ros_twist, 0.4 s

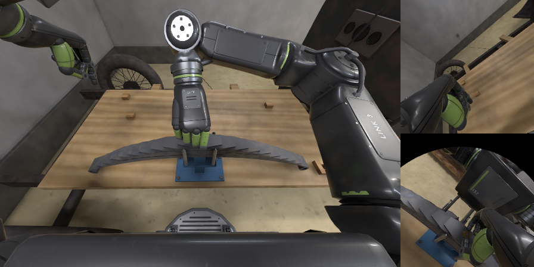R 297 4 183, -1 0 -100, -99 -14 1, 8, tips 17 29 106, 18 59 109, 7 44 74, -10 40 66, -21 39 60. L 414 277 280, 0 0 -100, -100 -1 0, 0, tips 21 -44 80, 17 -48 124, 6 -44 74, -10 -40 66, -23 -38 60. Base. Head 0 52. Camera 96 2 467, 61 0 -79, 0 -100 0

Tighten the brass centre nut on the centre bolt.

right_twist: {linear: {x: 0.004, y: 0.001, z: 0.000}, angular: {x: -0.01, y: 0.00, z: -1.68}}
right_gripper: {position: 0.000}
right_thumb: {thumb_x: 0.002, thumb_y: 0.018, thumb_z: -0.007}
right_index: {index_x: 0.004, index_y: -0.013, index_z: -0.010}
right_middle: {middle_x: 0.000, middle_y: 0.000, middle_z: -0.011}
right_ring: {ring_x: 0.000, ring_y: 0.000, ring_z: -0.011}
right_little: {little_x: 0.004, little_y: 0.001, little_z: -0.009}
left_twist: {linear: {x: 0.001, y: 0.000, z: 0.000}, angular: {x: 0.00, y: 0.00, z: 0.00}}
left_gripper: {position: 0.000}
left_thumb: {thumb_x: 0.000, thumb_y: 0.000, thumb_z: 0.000}
left_index: {index_x: 0.000, index_y: 0.000, index_z: 0.000}
left_middle: {middle_x: 0.000, middle_y: 0.000, middle_z: 0.000}
left_ring: {ring_x: 0.000, ring_y: 0.000, ring_z: 0.000}
left_little: {little_x: 0.000, little_y: 0.000, little_z: 0.000}
cmd_vel: {linear: {x: 0.000, y: 0.000}, angular: {z: 0.000}}
head: {pan: 0.00, tilt: 0.00}
